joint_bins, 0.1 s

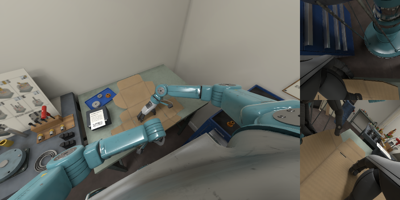R joints 50 43 -72 87 94 -53 -66, 413 -160 17, 0 1 -100, -5 100 1, 88, tips 15 -5 125, 21 98 126, 5 98 125. L joints 47 -8 -90 93 34 -89 -40, 278 -110 44, 54 28 -79, 50 65 57, 40, tips 15 -19 124, 21 -74 125, 4 -74 125. Torso joints 366. Base. Head -26 52. Camera 117 -32 615, 55 -27 -79, -43 -90 0

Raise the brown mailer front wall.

128 128 128 127 128 128 127 238 128 128 128 128 128 128 128 128 128 132 128 132 128 132 126 125 107 128 128 128 128 128 128 128 128 128 128 128 128 128 128 128
